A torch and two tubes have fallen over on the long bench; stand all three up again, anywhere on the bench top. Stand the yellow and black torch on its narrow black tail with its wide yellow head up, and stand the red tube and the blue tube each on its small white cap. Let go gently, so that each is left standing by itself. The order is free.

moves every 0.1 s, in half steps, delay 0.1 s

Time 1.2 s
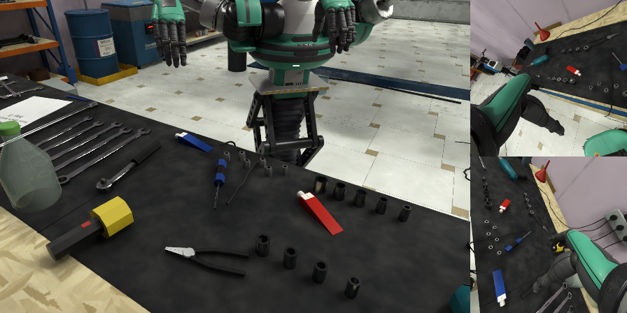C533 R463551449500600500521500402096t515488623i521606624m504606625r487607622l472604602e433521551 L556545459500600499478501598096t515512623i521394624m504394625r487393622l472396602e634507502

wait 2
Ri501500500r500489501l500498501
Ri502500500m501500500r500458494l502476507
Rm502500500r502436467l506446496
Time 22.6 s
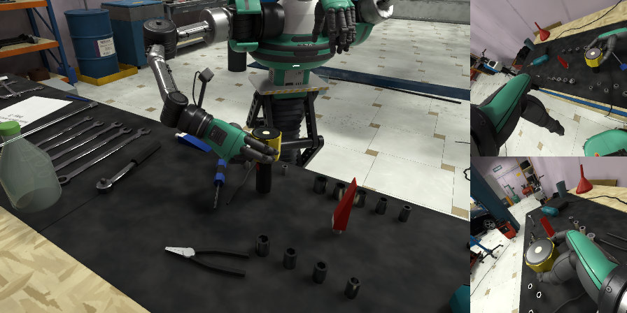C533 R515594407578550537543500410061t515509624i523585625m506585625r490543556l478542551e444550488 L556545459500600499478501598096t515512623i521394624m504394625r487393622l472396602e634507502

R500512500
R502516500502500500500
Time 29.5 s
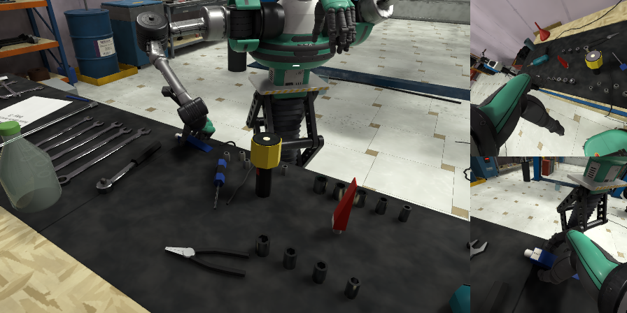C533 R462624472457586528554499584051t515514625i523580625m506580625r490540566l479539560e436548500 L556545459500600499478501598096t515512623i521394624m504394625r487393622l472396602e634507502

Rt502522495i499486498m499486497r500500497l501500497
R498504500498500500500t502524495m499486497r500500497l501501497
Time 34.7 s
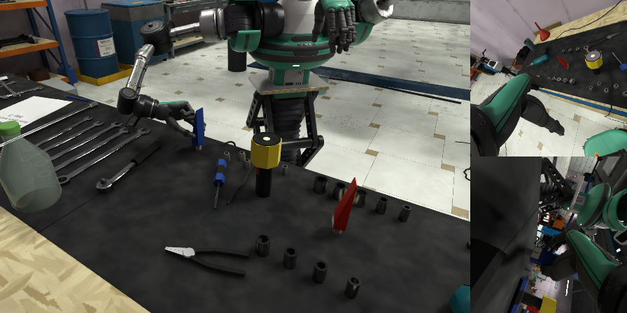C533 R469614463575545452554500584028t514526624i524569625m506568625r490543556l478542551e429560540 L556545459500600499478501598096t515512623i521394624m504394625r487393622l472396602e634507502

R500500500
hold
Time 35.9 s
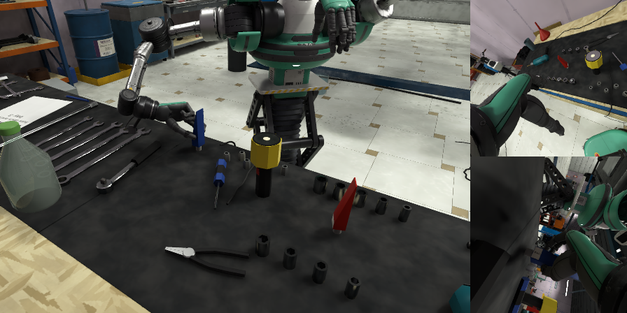C533 R469615463575545452554501584028t513526624i523568625m506568625r490543556l478542551e428557539 L556545459500600499478501598096t515512623i521394624m504394625r487393622l472396602e634507502

Rt502508498i500497499m500496498e498492496
R500504500t500503500i500499500m499499500
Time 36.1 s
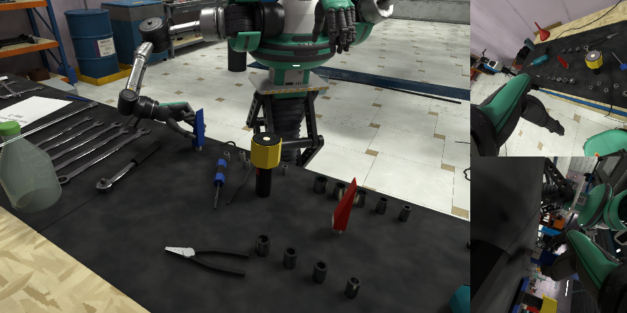C533 R469615463575545452554501584028t513526624i523568625m507568625r490543556l478542551e428557539 L556545459500600499478501598096t515512623i521394624m504394625r487393622l472396602e634507502

Rt499500500i500501500m499501500
Rt500499500i500502500m500502500e498488494
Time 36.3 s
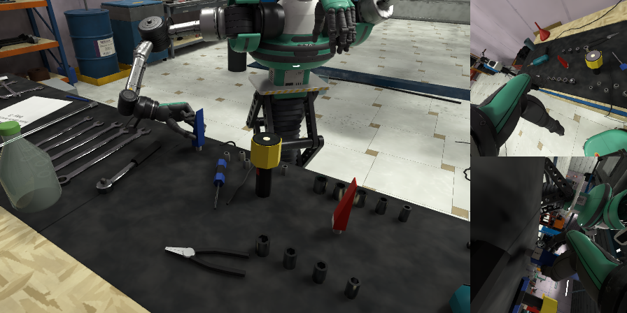C533 R469615463575545452554501584029t513525624i524569625m506569625r490543556l478542551e428556538 L556545459500600499478501598096t515512623i521394624m504394625r487393622l472396602e634507502

R500500502t501498500i500502500m500502500
Rt501498500i500503500m500502500
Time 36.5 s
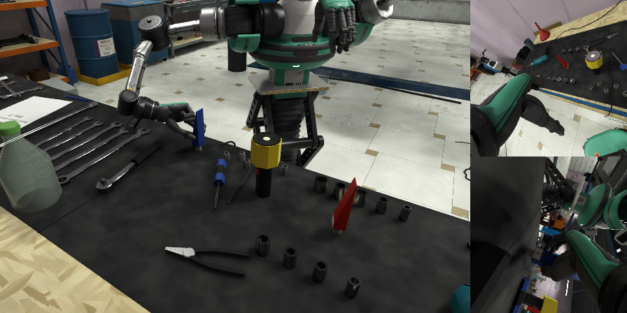C533 R468615463575545452554501584031t512524624i524570625m506570625r490543556l478542551e428556538 L556545459500600499478501598096t515512623i521394624m504394625r487393622l472396602e634507502

Rt501494500i500506500m500505500r500499501l500499501
Rt501489500i500511500m500511500r500499502l501498503
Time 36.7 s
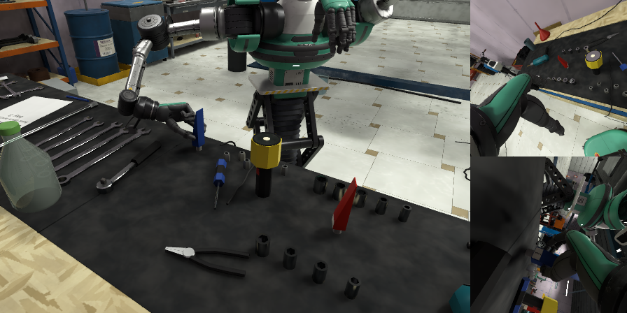C533 R469615463575545452554501584034t513523624i524572625m506571625r490543556l478542551e428555538 L556545459500600499478501598096t515512623i521394624m504394625r487393622l472396602e634507502

R500498500i500508500r500498506l501498505
R492494504t501494500i500505500r500499504
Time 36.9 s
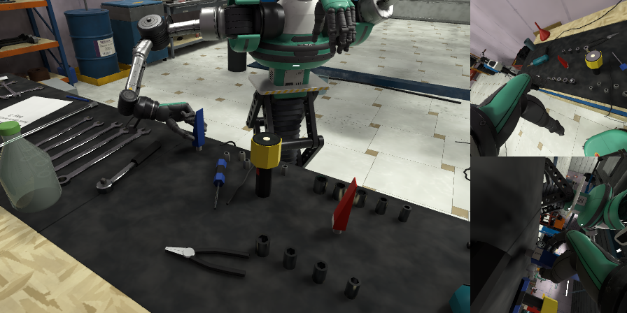C533 R469615463575545452554501584050t514514624i524580625m506579625r490542558l479540554e428555538 L556545459500600499478501598096t515512623i521394624m504394625r487393622l472396602e634507502

R484488510t501498500r500499507
R474482518l500500502
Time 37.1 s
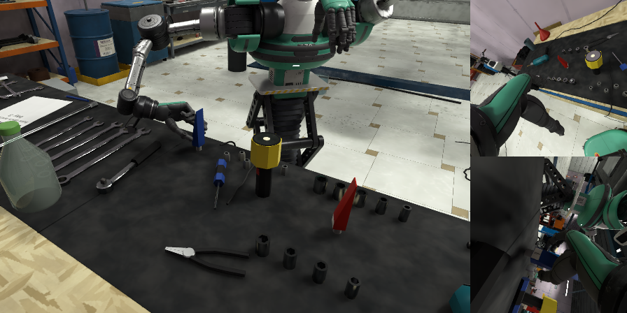C533 R468615464575545452554501584053t514513624i524581625m506581625r490541561l479539556e428555538 L556545459500600499478501598096t515512623i521394624m504394625r487393622l472396602e634507502

R466476524r500499504
R460470526l500500502
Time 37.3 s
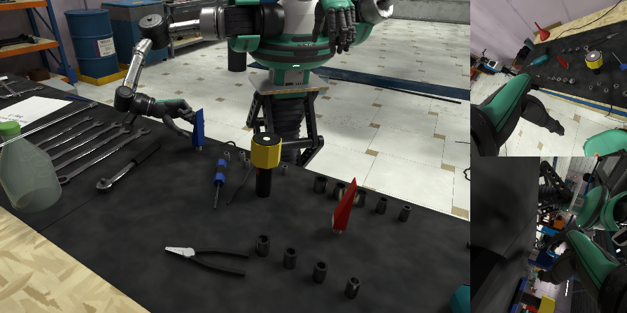C533 R465613466575545452554501584054t515512624i524581625m506581625r490541565l479539557e428555540 L556545459500600499478500598096t515512623i521394624m504394625r487393622l472396602e634507502

R462462524l500500502
R468452520
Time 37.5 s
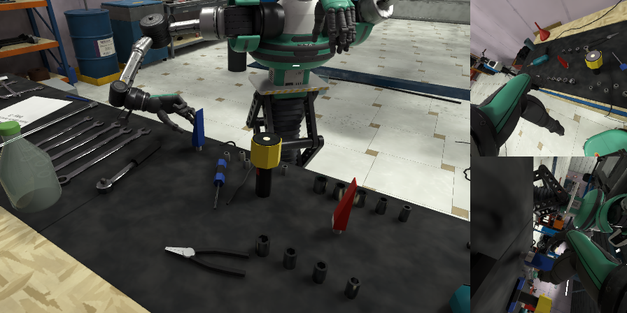C533 R460609468575545452554501584054t515512624i524581625m506582625r490540566l479539558e428555543 L556545459500600499478501598096t515512623i521394624m504394625r487393622l472396602e634507502

R478446516
R490444508l500500501
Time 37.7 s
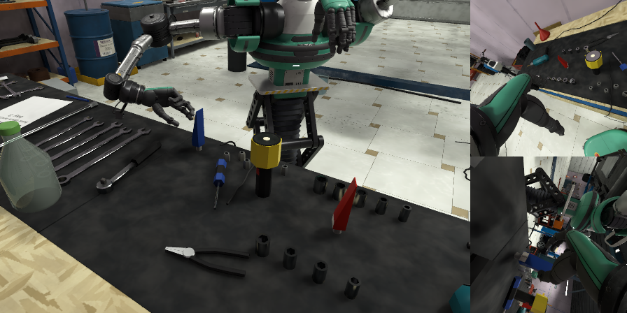C533 R457604470575545452554501584054t515512624i524581625m506582625r490540566l478539559e429554546 L556545459500600499478501598096t515512623i521394624m504394625r487393622l472396602e634507502

R502446502
R506458498e502502508
